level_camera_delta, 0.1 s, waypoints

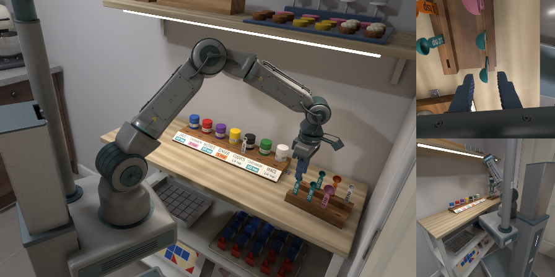R 341 579 799, 1 100 -1, -62 0 -78, 31. Base. Camera 1544, 3 50 86, 100 -6 0

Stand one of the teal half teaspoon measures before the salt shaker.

R500525500500500500500 B501500501
